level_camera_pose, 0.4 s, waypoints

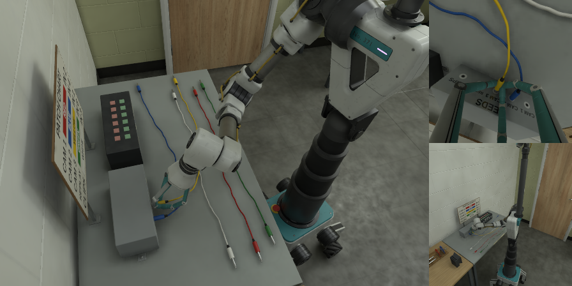R -132 877 474, -45 89 -9, 19 0 -98, 7, tips 0 -14 199, 6 6 197, -2 6 197. Base. Camera 920, 3 77 64, 100 -4 0
R467719368455589491519500402007t500500500i500500500m500500500 B500500500

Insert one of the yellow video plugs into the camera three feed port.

R469719369456589491524502403011t500497499i503501500m498501500
